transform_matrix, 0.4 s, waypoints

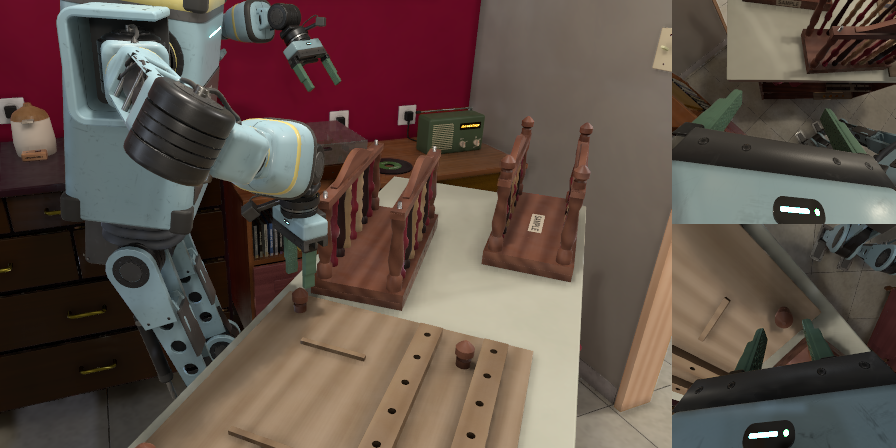R 268 -308 85, 0 0 -100, -49 87 0, 50. L 339 351 296, 49 -42 -76, -64 -77 0, 110. Base. Camera 265 -1178 585, 7 90 -42, 100 -7 2
right matrix: -0.874 -0.486 -0.002 0.268 -0.486 0.874 0.002 -0.308 0.001 0.002 -1.000 0.085; gripper: 0.050
left matrix: 0.586 -0.644 0.492 0.339 -0.491 -0.765 -0.417 0.351 0.645 0.003 -0.764 0.296; gripper: 0.110
base: 0.000 0.000 0.000

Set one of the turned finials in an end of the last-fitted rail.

right matrix: -0.873 -0.488 -0.002 0.268 -0.488 0.873 0.002 -0.308 0.000 0.003 -1.000 0.036
left matrix: 0.586 -0.644 0.492 0.339 -0.491 -0.765 -0.417 0.350 0.645 0.003 -0.764 0.296
